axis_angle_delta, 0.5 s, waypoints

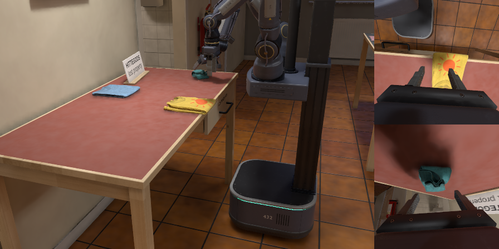R 487 -131 873, 61 -42 -67, 56 83 -1, 90. L 297 309 962, 0 0 -100, 0 100 0, 60. Base. Camera -140 1847 1364, 32 -87 -38, -94 -34 -2

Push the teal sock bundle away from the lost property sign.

right position: 0.6 -0.5 2.7; rotation: 0.58 0.82 0.00 14.3; gripper: 9.4
left position: 0.0 0.0 0.0
base: 0.0 0.0 0.0
